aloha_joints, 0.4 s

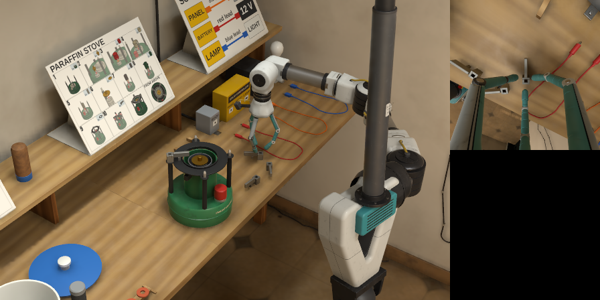R joints 96 42 -89 63 -91 90 -85, 683 -282 56, 0 0 -100, 28 -96 0, 35, tips 0 -24 200, 21 12 199, -21 12 199. Torso joints 264. Base. Camera -728 1181 1534, 59 -55 -59, -67 -74 2
[1.671, 0.740, -1.546, 1.107, -1.589, 1.578, -1.488, 0.20, 0.000, -0.024, 0.200, 0.021, 0.012, 0.199, -0.021, 0.012, 0.199, 0.264, 0.000, 0.000, 0.000]

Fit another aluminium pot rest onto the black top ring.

[1.659, 0.744, -1.549, 1.100, -1.594, 1.566, -1.502, 0.20, 0.000, -0.024, 0.199, 0.020, 0.012, 0.199, -0.021, 0.012, 0.199, 0.264, 0.000, 0.000, 0.000]
